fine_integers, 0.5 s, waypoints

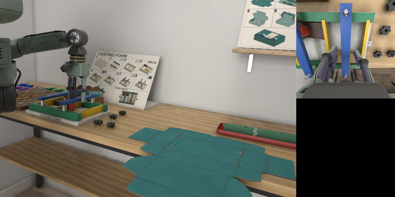R 565 -22 937, -1 0 -100, -1 -100 0, 49. Base. Camera -207 -740 1173, 87 44 -22, 46 -89 6
56455,-2181,93748,31367,-96,-105,4862,0,0,0

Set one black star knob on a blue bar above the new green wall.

56347,-2576,97350,31336,-1198,-94,4849,-1,5,2
